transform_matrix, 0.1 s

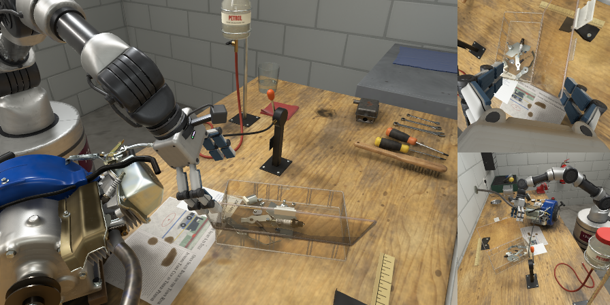R 517 -488 219, 49 5 -87, -38 -89 -26, 118. Camera 438 -1006 637, 16 82 -55, 98 -19 -1
matrix: 0.784 -0.378 0.493 0.517 -0.458 -0.887 0.049 -0.488 0.419 -0.265 -0.869 0.219; gripper: 0.118

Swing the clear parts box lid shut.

matrix: 0.784 -0.378 0.492 0.517 -0.460 -0.886 0.052 -0.489 0.416 -0.268 -0.869 0.219
